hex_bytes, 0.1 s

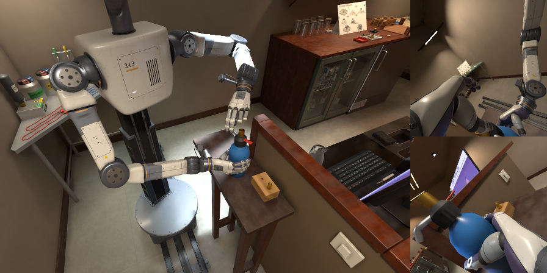R 137 712 665, 73 9 68, 68 0 -73, 88, tips 15 -3 125, 21 102 124, 4 99 126, -12 100 123, -28 104 102. L 94 523 648, -11 93 -35, 31 37 87, 80, tips 15 1 125, 24 -93 126, 6 -95 125, -10 -40 66, -22 -39 60. Base. Camera 820, -2 66 75, 100 3 0

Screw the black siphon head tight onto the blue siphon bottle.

8008008008008008003C98008008008008008008008008008008008008008008007BB8607FA75881B8954227F38A37F68017BC7F58007C480180D80081A800800800800800800
